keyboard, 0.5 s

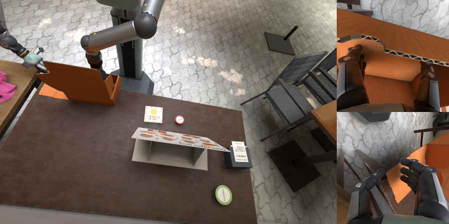R -602 871 679, 59 79 -15, 76 -61 -20, 34, tips 0 -27 145, 23 25 146, 0 25 146, -23 25 146. L -286 863 597, -1 99 -17, 100 3 9, 126, tips 0 75 145, 23 -74 147, 0 -74 147, -23 -74 147. Base. Camera 883, 14 87 47, 99 -16 0

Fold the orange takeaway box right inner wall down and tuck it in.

R> d23 r39 s2 i1 j3 L> x9 thumb 0 2 -1
